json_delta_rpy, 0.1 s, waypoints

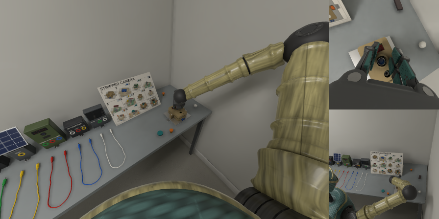R 753 -282 91, 56 -18 -81, -30 -95 0, 36. Base. Head -14 42. Camera 132 -21 652, 72 -18 -67, -24 -97 0

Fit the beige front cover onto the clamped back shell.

{"arm": {"position": {"x": -0.1, "y": 0.1, "z": -6.6}, "rotation": {"roll": 0.0, "pitch": -0.1, "yaw": 0.7}, "grip": 0.23}, "base": {"forward": -0.4, "left": 0.0, "turn_left": 0.0}, "head": {"pan": 0.2, "tilt": 0.0}}
